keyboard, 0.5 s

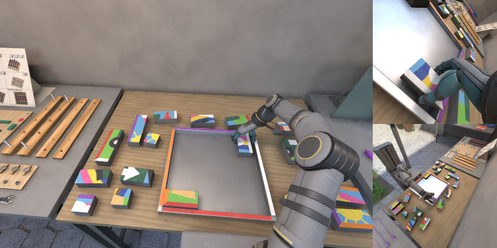R 254 621 504, 15 99 0, -99 15 5, 67, tips 13 -2 104, 17 78 105, 3 78 106. Base. Camera 669, 0 71 70, 100 0 0

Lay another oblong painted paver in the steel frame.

> d19 r2 s2 l1 x1 thumb 0 2 0 index 1 0 0
